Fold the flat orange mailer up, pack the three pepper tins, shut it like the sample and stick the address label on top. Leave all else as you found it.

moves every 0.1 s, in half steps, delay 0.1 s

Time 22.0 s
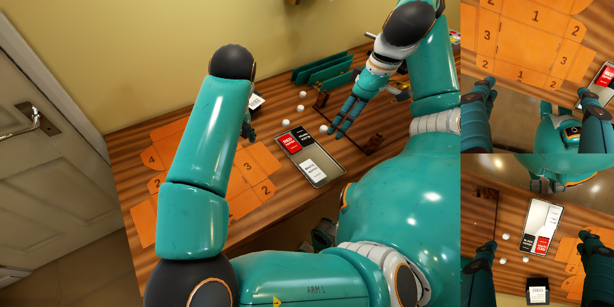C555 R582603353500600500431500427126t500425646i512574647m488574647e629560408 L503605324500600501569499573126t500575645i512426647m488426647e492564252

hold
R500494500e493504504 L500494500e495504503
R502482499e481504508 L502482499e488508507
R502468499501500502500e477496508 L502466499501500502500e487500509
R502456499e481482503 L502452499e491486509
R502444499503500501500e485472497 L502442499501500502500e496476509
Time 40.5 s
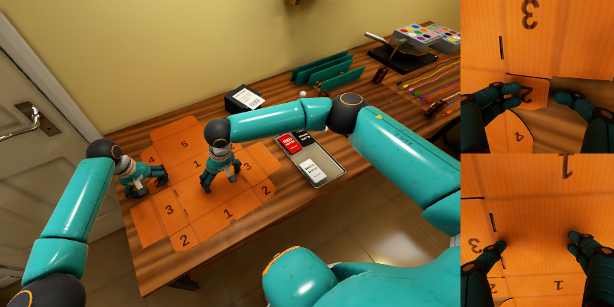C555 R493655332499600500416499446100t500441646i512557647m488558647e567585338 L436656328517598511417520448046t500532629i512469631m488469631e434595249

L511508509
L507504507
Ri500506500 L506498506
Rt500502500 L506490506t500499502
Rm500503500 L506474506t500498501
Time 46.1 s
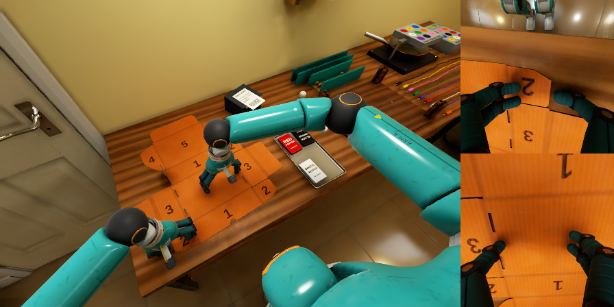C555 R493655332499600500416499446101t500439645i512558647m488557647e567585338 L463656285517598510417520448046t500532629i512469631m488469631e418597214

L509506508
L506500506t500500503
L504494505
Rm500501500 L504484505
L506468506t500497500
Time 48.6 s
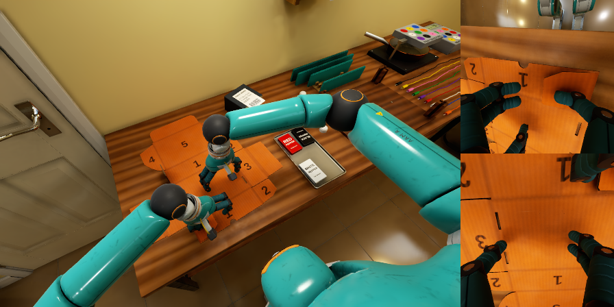C555 R494651332500600500416500446099t500441646i512558647m488558647e567583338 L489651302532593519422537450047t500533630i512469631m488469631e425604231

hold
hold
hold
R503486499t500501500m500498500 L497482498t500502502i500498502m500498502
R506470499499500502500t500509500i500491500m500490500 L490460496499500502500t500506510i500489513m500489513
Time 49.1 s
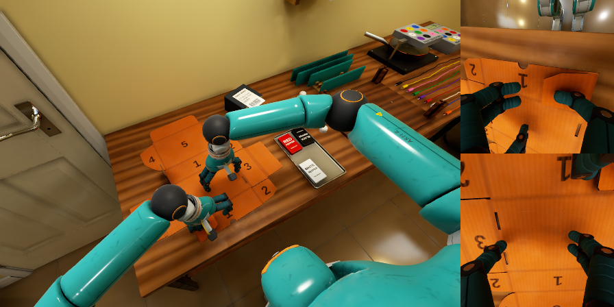C555 R494651332500600500416500446099t500441646i512558647m488558647e568583339 L489650301532593519422537450047t500533631i512469631m488469631e425604231

R514466500t500511500i500489500m500488500 L485444502497500505500t500523517i500482515m500482515e491456511
R525476497498500503500t500510500i500489500m500488499 L480444509495500508500t500533513i500478511m500478511
R544488495497500505500t500506500i500489495m500488492 L478452524492500512500t500527505
R561502494494500506500t500504499i500489490m500487487 L479468536490500515500t500507499i500491501m500491501
R567510495493500507500t500505496i500487484m500489486 L479490551488500519500t500496498
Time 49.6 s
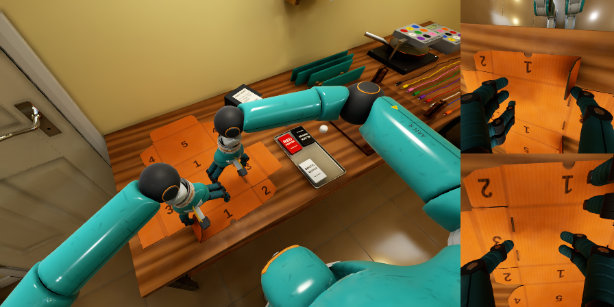C555 R503645331496600498416496446067t500454646i512540642m488537639e579581342 L483637305523596514419528449105t500566647i512444646m488444646e425593238

R569510496495500508500t500507492i500493490m500496493 L478506564486500522500t500494499
R569512492495500508500t500508489i500498493m500498496 L479518570485500524500t500497499
R570514495493500507500t500510489i500502500m500501500 L481522566485500524500
R570516495493500507500t500509498i500497499m500496498 L484528551490500520500
R570516495495500508500t500497503i500499499m500499499 L488532537494500513500
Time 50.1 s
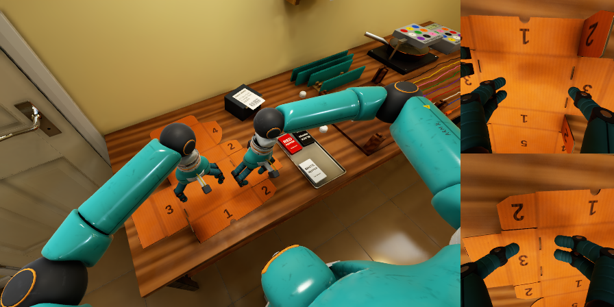C555 R522648330488599493416486447047t500467633i512532632m488532631e602582343 L477641322504600502415505447100t500559645i512442646m488442646e438588256

R561516494495500508500t500498499 L493534522496500507500
R553518496494500506500t500501494 L497532512498500503500
R538522496t500505497i500496499m500497499 L500530504501500503500
R525526497499500502500t500499499i500499500m500501500e526502493 L499528502
R514528500499500502500t500500499i500499500m500499500e515504495 L498528499
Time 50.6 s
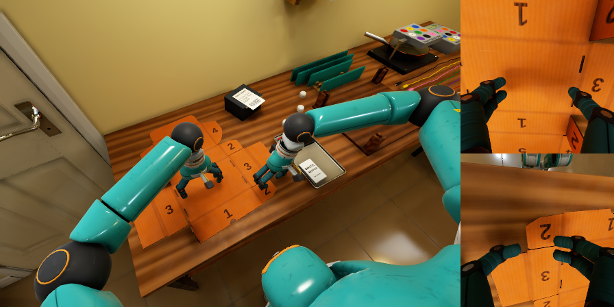C555 R534653328483598490417480448044t500468632i512529630m488529630e617583340 L476649325500600500415500447100t500560645i512442646m488442646e442591259

R509528501499500502500t500500498i500502501m500501501 L498528499
R504528500i500502500 L500528500
R500524500m500501500 L502526501
R500514500 L501524498
R498512499
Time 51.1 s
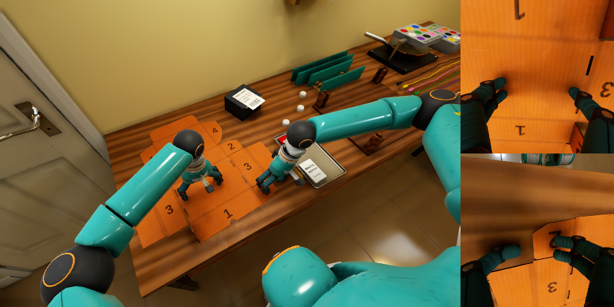C555 R535658328482598490417480448045t500469628i512531630m488531631e618585339 L476653325501600501415501447100t500560645i512443646m488443646e443593258

Lt500499501
Rt500499502 Lt500498501
R497510498 Lm500497501
R485510490t500498503 Li500498501
R474510481 Lt500497501
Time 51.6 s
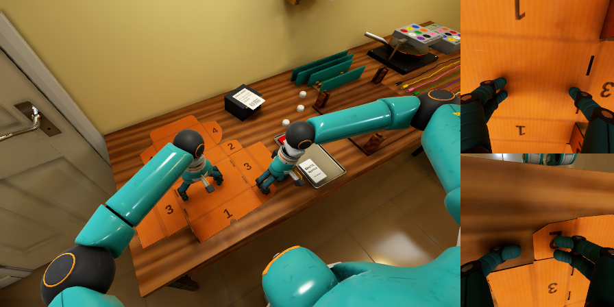C555 R534658328483598490417481448046t500468628i512531630m488531630e617585340 L476653325501600501415501447100t500560645i512443646m488443646e442593258

R474510481t500499504 Li500497501m500496501
R480510487 Li500497500m500496500
R488510492
R492506495t500500504 Lt500497501m500496500
R495500497 Li500497500
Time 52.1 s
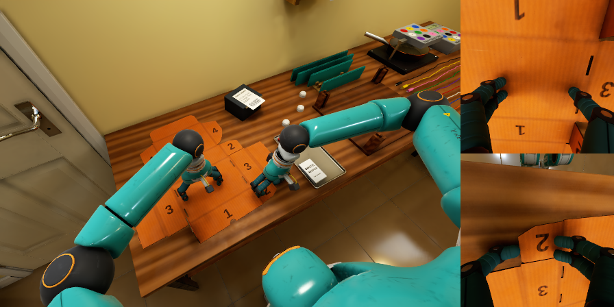C555 R531658325484598490417481447047t500467629i512531630m488531630e613586341 L476653325501600501415501447100t500560645i512443647m488443647e442593258

R497492498
R495478497 Lm500495500
R489460495t500502501
R479444489497500505500
R465440480495500508500t500505498
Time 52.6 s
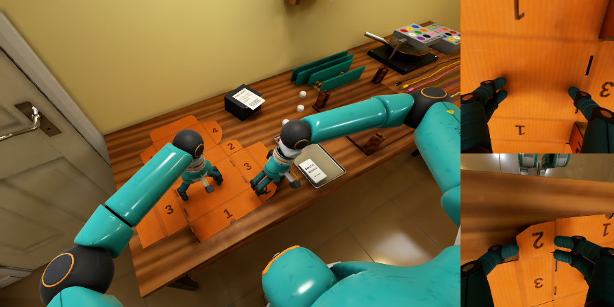C555 R529650324482598489417479448051t500463633i512531630m488531630e613583341 L476652325501600501415501447100t500559646i512442647m488443647e442593258

R450450470491500513500 Li500497499
R440464464489498517500t500509497 Li500496499m500495499
R435488461488498519500t500510497 Lt500496500m500495499
R438512463488500516500t500507500e466524505 L501524498496500500500i500501500m500494499
R450532470492500509500
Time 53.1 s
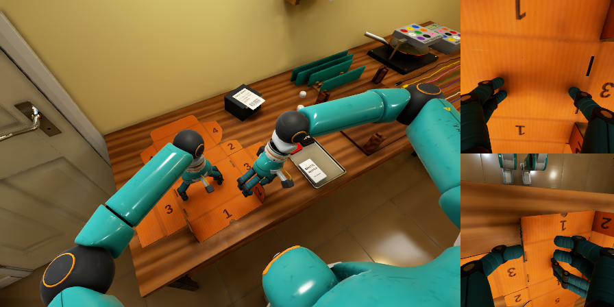C555 R516642315470594481421465450040t500474627i512531630m488531630e606584342 L476653325500600501415501447102t500559645i512439646m488442646e442593258

R457538478t500498503 Lt500496501i500503501m500495500
R466534483t500498502
R474536486t500497501 Li500504501
R480538490t500497501
R487536494t500497501 Li500505501m500495501
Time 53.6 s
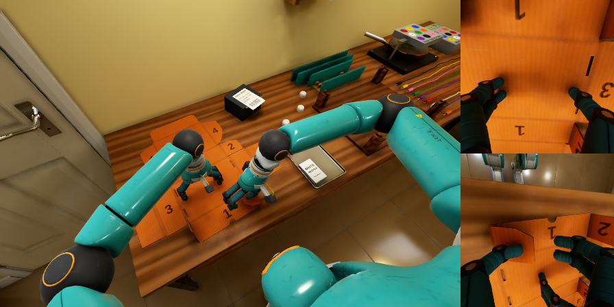C555 R507651310469593480422463450044t500470630i512531630m488531630e597591342 L476653325500600501415501447102t500560645i512440646m488442646e442593258

R493524500t500497501
Lt500495502i500505501
R499502502t500498500
Rt500498500 Li500503500
Rt500505500i500496500m500496500 Lt500495501
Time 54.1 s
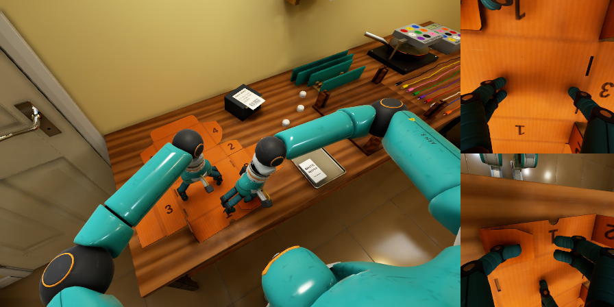C555 R506654309468593480422463450046t500468630i512531630m488531630e596593342 L476652325500600501415501447100t500559646i512443647m488442647e442593258

R502492504501500498500t500506500i500495500m500495500 Lm500495499
R505482503502502497500t500506500i500495500m500495500
R507478504503502495500t500504500i500495500m500495500 Li500501500
R508480505503500492500i500495500m500495500 Li500500501
R511480509504500490500t500502500i500495500m500495500
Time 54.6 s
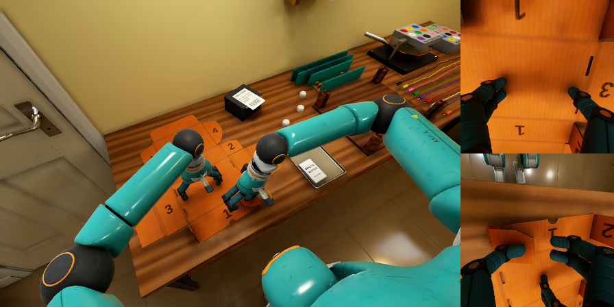C555 R508650310472594483420467450032t500475630i512524630m488524630e596589342 L476652325500600501415501447100t500559646i512444646m488441647e442593258

R512480510505500492500t500502499i500495500m500495500 Lt500495500
R516484512505500492500t500503499i500495500m500495500 Li500499500m500501500
R519488515506500490500t500503500i500495500m500495500 Lm500504500
R521494516508502491500t500503500i500495500m500495500 Li500498501
R522498514513502494500t500503500i500495500m500495500 Li500498501
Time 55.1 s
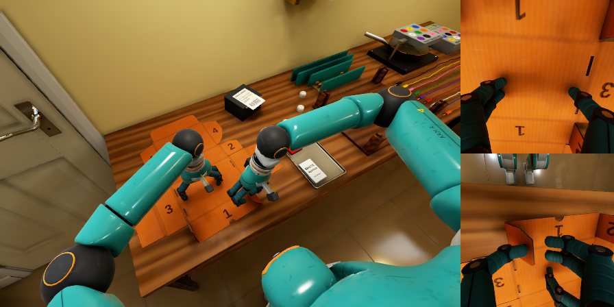C555 R513645313480597489417477449021t500479629i512517630m488517630e596584343 L476653325501600500415501447101t500560645i512444646m488439646e442593258

R521504511523502501500t500504500i500495500m500495500 Lm500503501
R522512510535502505500t500504500i500495500m500495500 Li500497501
R523516508541502510500t500504500i500495500m500495500
R523516508542502512500t500504500i500495500m500495500
R523514508540502511500t500504500i500495500m500495500 Li500496500m500502500
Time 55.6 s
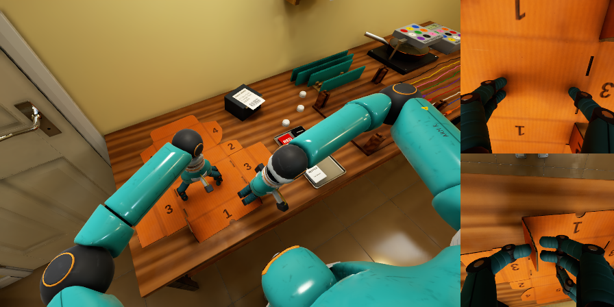C555 R519648316474594520417488445008t500484630i512510630m488509630e598584343 L476653325501600501415501447100t500560645i512444647m488441647e442593258

R521514508537504509500t500505500i500495500m500495500 Lm500503500
R511508505523502508500t500505500i500496500m500496500 Lt500494501i500495500
Rt500505500i500497500 Lt500494502
R501502503t500502498i500499499m500498499
Rt500506495i500495496m500494496 Lt500494502i500494501
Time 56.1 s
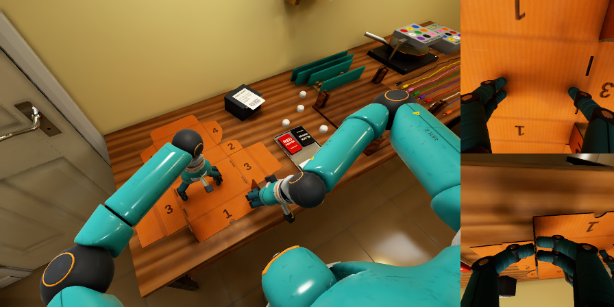C555 R522649317469588536417493445000t500489630i512506631m488506631e597587343 L476653325501600500415501447099t500559646i512444646m488442646e442593258

Rt500510492i500491494m500491493
Rt500511492i500491494m500490493
R498500503t500511493i500490495m500490494 Li500494500m500499500
R498498503
Li500493499
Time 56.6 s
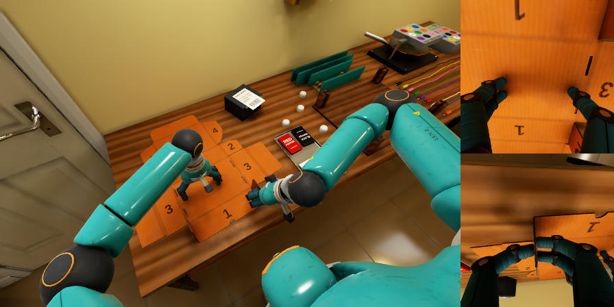C555 R522649317469588536417494445000t500490629i512504630m488504630e597587343 L476652325501600500415501447099t500559646i512443647m488443647e442593258

Lt500495500
hold
Li500493499
R498498506498500499500
R495494511493500496500 Li500492499
R489490517488500492500 Lt500496501
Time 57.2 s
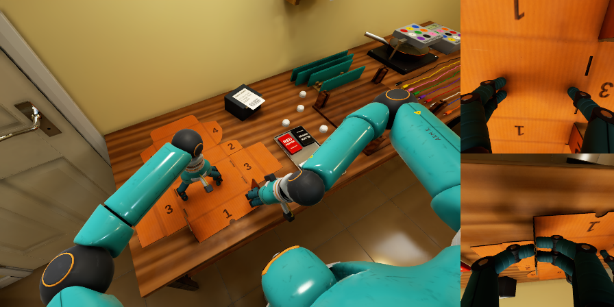C555 R522648317470589534417494445000t500489629i512504630m488504630e598586343 L476653325501600501415501447100t500559645i512441647m488442646e442593258

R485486524483500489500
R481484530478500486500 Li500502500
R476486537476500485500 Li500505501m500499501
R473490539475500487500e487476501 Li500506501
R470496540473500487500
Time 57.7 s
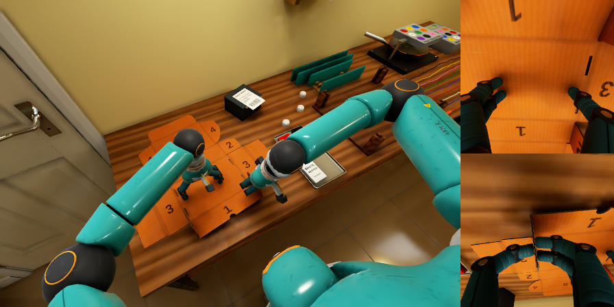C555 R518646324483597516416494446000t500489629i512503629m488505631e596579343 L476653326500600501416500446103t500559645i512438646m488441646e442593259

R469502542474500486500i500493496m500489492 Li500505500
R470510540472500484500 Lt500497501i500503501m500502501
R473520535473500487500 Lt500494501i500505501m500505501
R476526530476500489500 Lt500492501i500506501m500507501
R480530523480502490500 Lt500493501i500505501m500506501
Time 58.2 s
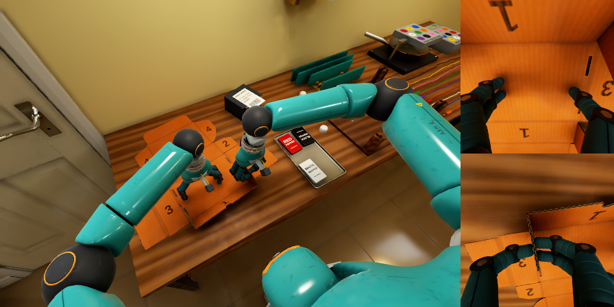C555 R513647333496600493415493447000t500488629i512503629m488505630e588580343 L476653326500600501415501447102t500561645i512441646m488442646e443593258

R484530518483502489500
R488530511485500490500t500513493i500494498 Lt500494501i500503501m500503501
R491528506487500494500 Lt500495501m500502501
R494526501490502496500 Lt500496501i500502501
Lm500501501
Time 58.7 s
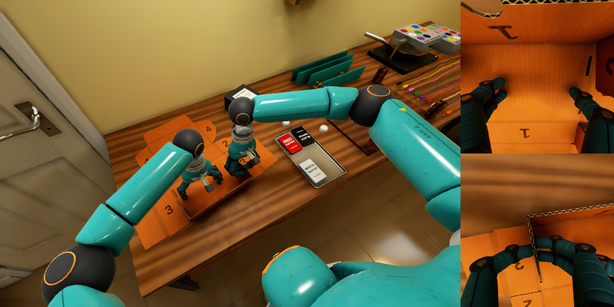C555 R510650337503598481415493448000t500488628i512503629m488505630e582584342 L476653326500600501415501447102t500561645i512441646m488442646e442593258

Lt500497501i500501501
Ri500492496m500489494
hold
Rt500507497i500496498m500494497 Lt500497500
R499514494t500500499i500499500m500499500
Rt500498500i500501500m500501500
R502516497t500497500i500503500m500503500
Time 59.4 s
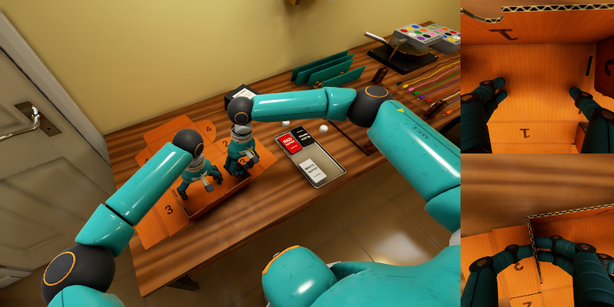C555 R510651336504598480415493448000t500487628i512503629m488506631e582584342 L476653326501600501415501447102t500561645i512441647m488443646e442593258

R497508508503498502500t500497500i500505500m500504500
R489498524506494506500t500493501i500512501m500511500 Lm500500501
R482494539508492510500t500486502i500516501m500516500 Lt500498501
R482494548509492513500t500482504i500520501m500520500
R484496559507494514500t500488502i500517501m500515500 Lt500497501i500501500
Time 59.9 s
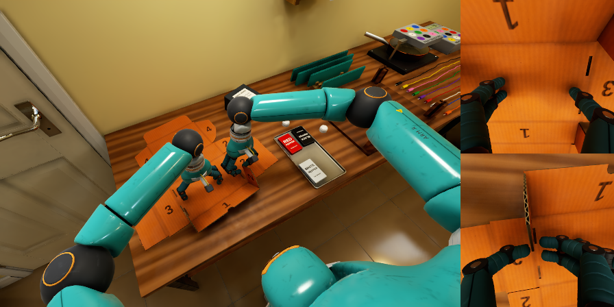C555 R507651342499599485417491444025t500476630i512517630m488519631e582584342 L476653326501600501415502447102t500561645i512441647m488442647e442593258

R488498571507496514500t500495500e506496502 Lt500496501i500502500m500501500
R491502582505496515500e502498501 Lt500495501m500502500
R491502589501498513500e492502497
R491504589500500512500 Lt500496501m500501501
R487508580499500509500t500500499 Li500501501
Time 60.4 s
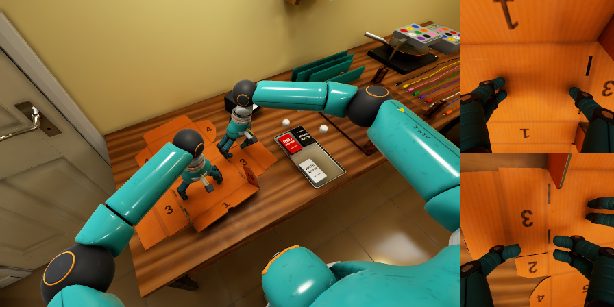C555 R504650363487599489421483441046t500468630i512530631m488531631e580584342 L476653326500600501415501447102t500561645i512441646m488442646e442593258

R488520563498500506500 Lt500497501
R492530542
R497536524 Li500501500
R498536511
R498530503 Lm500501500
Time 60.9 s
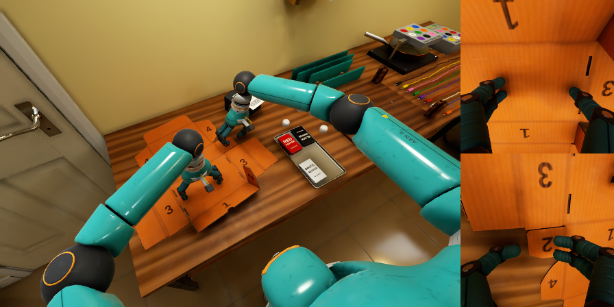C555 R502656375483598488422479441046t500468629i512531631m488531631e572589339 L476653326501600501415501447102t500561645i512441646m488442646e442593258

hold
hold
R490508494 Lm500500501
R483508486t500499502
R479508484
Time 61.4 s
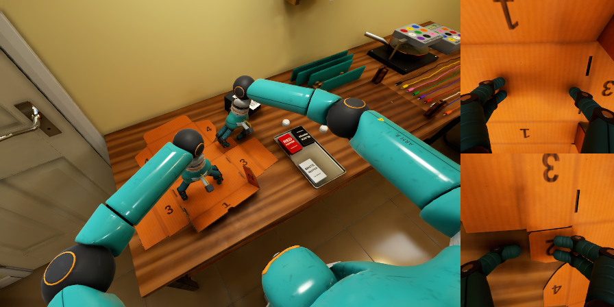C555 R501658374484598488421480441045t500468628i512531631m488531631e570590338 L476653326500600501415501447102t500561645i512441646m488442646e442593258

R484508488
R491506492
R493504496t500500502
R495498497 Lt500498500
R495490497
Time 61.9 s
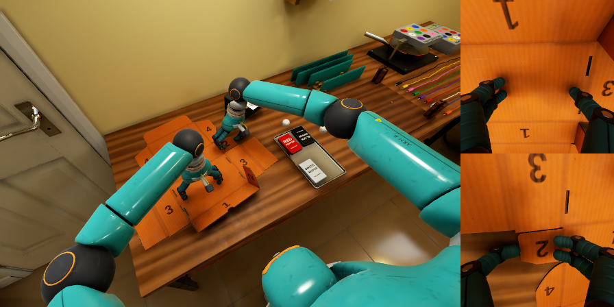C555 R499658373484598489421480441047t500467630i512531631m488531631e569589338 L476653326500600501415501447102t500561645i512441646m488442646e442593258

R495474497t500502501
R492458495
R481446485497500505500t500504499
R468442475493500507500t500504498e494470501
R454450464491498511500t500505498
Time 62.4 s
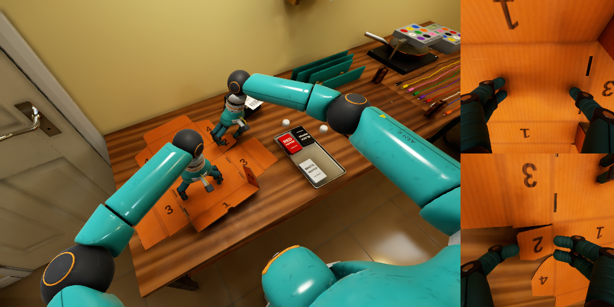C555 R497648371482597487422478442048t500465631i512531631m488531631e570584339 L476653326501600502415501447102t500561645i512441646m488443646e442593258

R444466457489498514500t500505498
R444490457488500516500t500504499
R448512459487500513500
R456528465490500508500t500499502
R462538471t500497503
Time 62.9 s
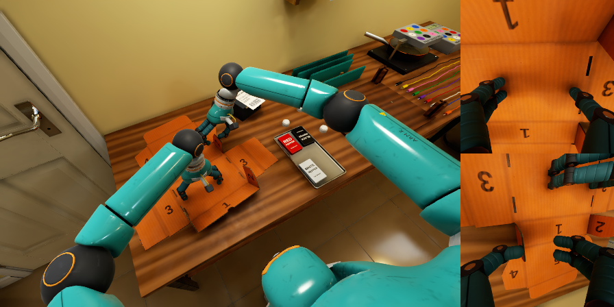C555 R483643361471593478425464444042t500472628i512531631m488531631e565586337 L476653326501600502415501447102t500561645i512441646m488442646e442593258

R466534478t500497502
R473538483
R481538488t500497501
R488538492
R495524497
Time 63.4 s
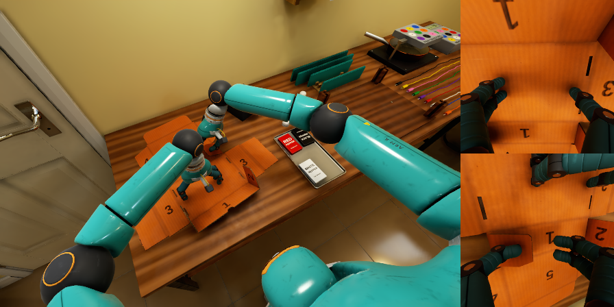C555 R476652355470593478426463444045t500469630i512531631m488531631e559591334 L476653326501600502415501447102t500561644i512441646m488442646e442593258

hold
R499502502
hold
hold
R500494504501500498500t500502500i500496500m500496500
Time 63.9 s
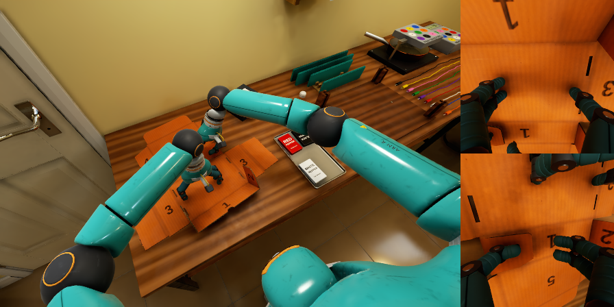C555 R476654355470593478426463444046t500468630i512531631m488531631e559591333 L476653326501600502415501447102t500561644i512441646m488442646e442593258

R501486510502500497500t500503500i500495500m500495500
R502482511502500497500t500503500i500495500m500495500
R502484508502500497500t500506500i500495500m500495500
R505486510503500495500i500495500m500495500
R510486511504500493500i500495500m500495500
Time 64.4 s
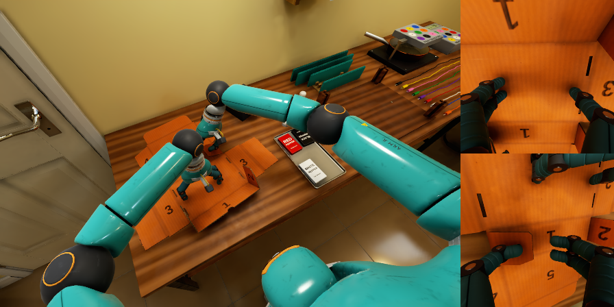C555 R476650357473594480425466444035t500473630i512524631m488524631e557588333 L476653326501600502415501447102t500561644i512441646m488442646e442593258

R511486512505500492500t500503500i500495500m500495500
R512486510505500492500t500503500i500495500m500495500
R512490510505500492500t500504500i500495500m500495500e504480505
R513492513507500493500t500504500i500495500m500495500e504482505
R515494514504500493500t500504500i500495500m500495500
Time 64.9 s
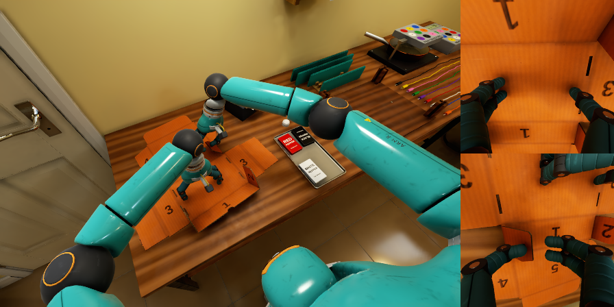C555 R480646360480597485423475442022t500478630i512517631m488517631e558584334 L476653326501600502415501447102t500561644i512441646m488442646e442593258

R516494515506500494500t500504500i500495500m500495500
R519506522515502495500t500505499i500495500m500495500
R521518527525502497500t500505499i500495500m500495500
R522524533530502498500t500505500i500495500m500495500
R520520532527502498500t500504500i500495500m500495500
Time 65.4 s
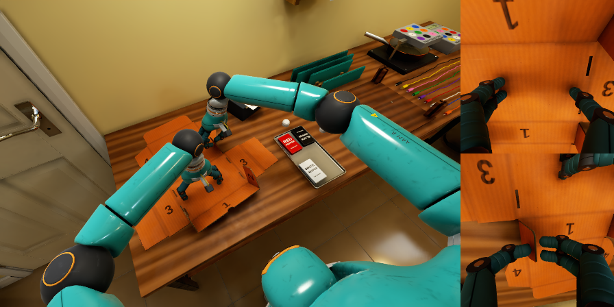C555 R485647366483599500421486440008t500484629i512510631m488510631e564582337 L476653326501600502415501447102t500561644i512441646m488442646e442593258

R513512520517500499500t500504500i500495500m500495500
R505506508t500505500
Rt500500499i500499500m500499500
Rt500504497i500496497m500497497
R500502500t500508494i500493495m500493495
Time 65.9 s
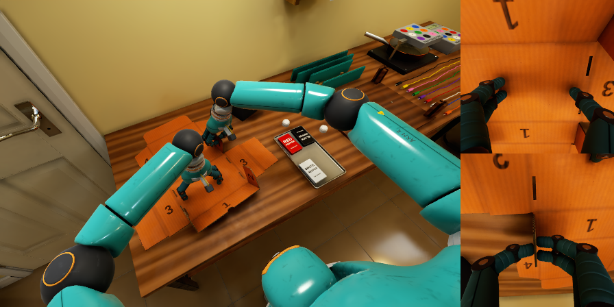C555 R488649369484598510421493439001t500488630i512506631m488506631e567582338 L476653326501600502415501447102t500561644i512441646m488442646e442593258

R502498497t500512492i500490494m500491494
R508492491
R512488484502500501500t500511493m500491495
R517488477t500512493i500490494
R521488471502500501500i500490493 L502522494
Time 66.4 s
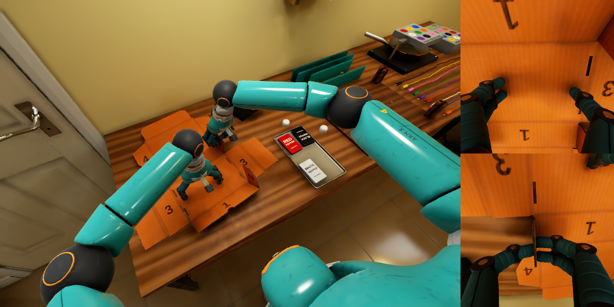C555 R489647367483598511421493439000t500489629i512504631m488504629e571581340 L476653325501600501415501447102t500561644i512441646m488442646e442593258

R524490466503500502500e540484511
R524496463502500504500e540486509
R523502460501500503500e535492508
R523510460
R523518460500498500500
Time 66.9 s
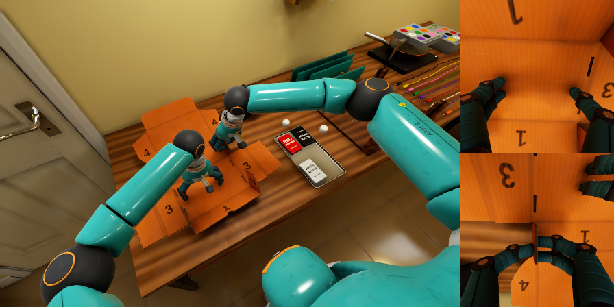C555 R496645359480597515421493440000t500489630i512505632m488504629e581578342 L477653325501600501415501448103t500561644i512441646m488440646e442593258

R523528465500498500500t500513491i500489491m500492497
R518534469500498500500
R513536475
R511536479498498499500t500511494i500488491
R507534485
